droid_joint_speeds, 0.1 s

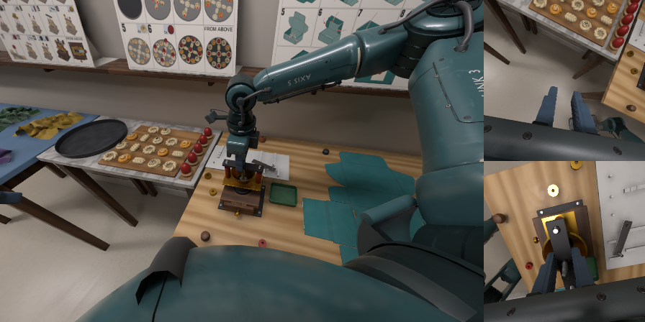R joints 116 35 -119 111 -74 70 9, 416 -135 183, 0 1 -100, 85 -53 -1, 24. L joints 63 90 -44 131 -90 77 25, 393 326 279, 47 -15 -87, -30 -95 1, 23. Torso joints 442. Base. Head -20 46. Camera 105 -27 531, 66 -24 -72, -34 -94 0

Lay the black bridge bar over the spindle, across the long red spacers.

[-0.08, -0.02, -0.03, -0.02, -0.06, -0.06, 0.01, 1.00, 0.00, -0.03, 0.00, -0.02, -0.01, 0.01, 0.00, 0.79, 0.000, 0.000, 0.000, 0.00, 0.00, 0.00]
